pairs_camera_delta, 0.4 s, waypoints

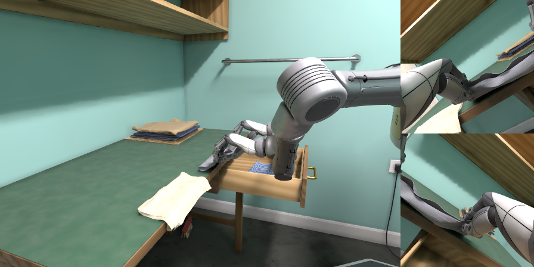R 147 36 1140, -65 64 41, -68 -73 6, 0, tips 17 39 135, 25 52 135, 7 53 136, -11 52 131. L 68 86 945, -63 63 46, 66 74 -10, 0, tips 17 -39 135, 26 -55 136, 7 -55 137, -11 -52 132. Base. Camera 1171, -1 -97 -25

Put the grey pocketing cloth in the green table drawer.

R: position x=+39 y=-38 z=+1 rotation rx=-1.6 ry=+1.3 rz=-5.1 thumb thumb_x=+7 thumb_y=+45 thumb_z=-25 index index_x=-8 index_y=-24 index_z=-13 middle middle_x=-3 middle_y=-16 middle_z=-9 ring ring_x=+0 ring_y=+1 ring_z=+0 | L: position x=+38 y=-37 z=+2 rotation rx=-2.3 ry=+1.3 rz=-4.8 thumb thumb_x=+7 thumb_y=-46 thumb_z=-26 index index_x=-10 index_y=+27 index_z=-15 middle middle_x=-2 middle_y=+16 middle_z=-9 ring ring_x=+0 ring_y=+1 ring_z=+0 | base forward=+0 left=+0 turn_left=+0.0
